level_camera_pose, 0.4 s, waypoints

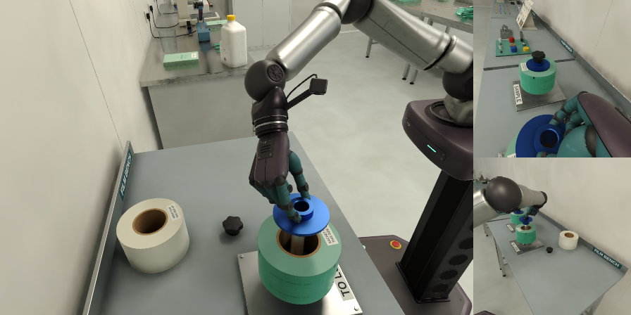R 89 388 370, 45 87 -23, -47 1 -88, 22, tips 15 20 124, 15 71 125, 7 45 63, -10 43 56, -22 42 51. Base. Camera 637, -4 59 80, 100 6 0
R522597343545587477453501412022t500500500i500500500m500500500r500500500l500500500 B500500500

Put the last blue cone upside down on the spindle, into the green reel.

R522604343545586477453501412008t504538486i506462484r500499500
